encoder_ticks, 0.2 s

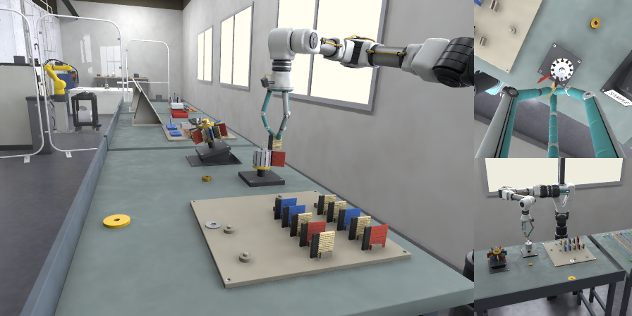R joints 123 79 -115 120 97 -91 124, 467 -425 986, 0 0 -100, 11 -99 0, 1, tips 0 -9 199, 4 4 198, -5 4 198. Torso joints 342. Base. Camera 809 557 1179, -20 -95 -25, -98 20 4
3443,2943,737,3415,3149,1011,3459,1,0,-9,199,4,4,198,-5,4,198,342,0,0,2048

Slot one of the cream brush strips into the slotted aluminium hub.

3429,2939,731,3405,3149,1025,3458,12,0,7,192,-14,-8,189,12,-7,190,342,0,0,2048
